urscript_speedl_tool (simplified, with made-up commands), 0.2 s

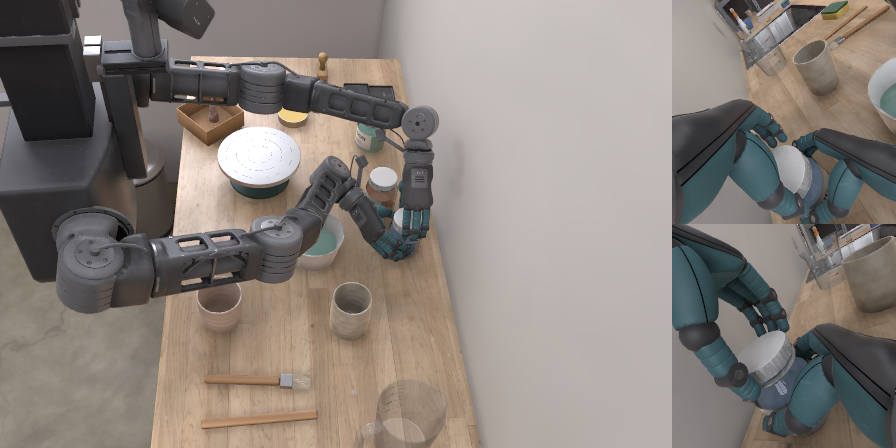R 249 1202 983, 90 44 1, 0 1 -100, 65, tips 15 9 124, 21 88 125, 4 89 125, -12 91 122. L 236 1143 976, -1 100 0, -6 0 100, 76, tips 15 0 125, 22 -90 126, 4 -92 125, -13 -90 122. Base. Camera 1249, 5 77 64, 100 -7 0

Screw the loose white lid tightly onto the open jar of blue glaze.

right: speedl(in_tool([0.000, 0.000, 0.000, 0.00, 0.00, 0.00]), a=5)
right: rq_move(123)
right: set_thumb([0.000, 0.000, 0.000])
right: set_index([0.000, 0.000, 0.000])
right: set_middle([0.000, 0.000, 0.000])
right: set_ring([0.000, 0.000, 0.000])
left: speedl(in_tool([0.000, 0.000, 0.000, 0.00, 0.00, 0.00]), a=5)
left: rq_move(59)
left: set_thumb([0.001, -0.016, 0.001])
left: set_index([-0.005, 0.003, 0.001])
left: set_middle([0.000, 0.000, 0.000])
left: set_ring([0.000, 0.000, 0.000])
set_base([0.000, 0.000, 0.00])
